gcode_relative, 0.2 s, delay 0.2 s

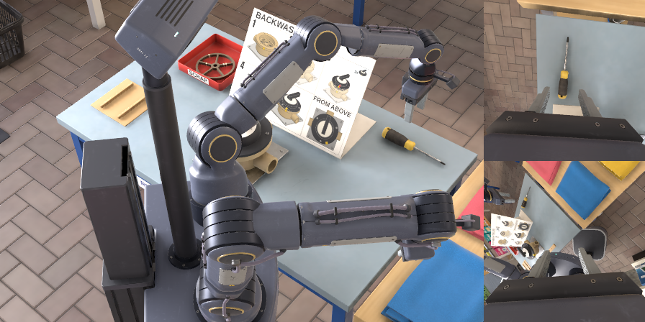R 396 -214 431, 0 50 -87, 0 -87 -50, 56. L 612 405 145, -1 1 -100, -70 -71 0, 56. Base. Camera 80 -1025 1540, 2 68 -73, 99 -9 -5

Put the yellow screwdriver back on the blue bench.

M2
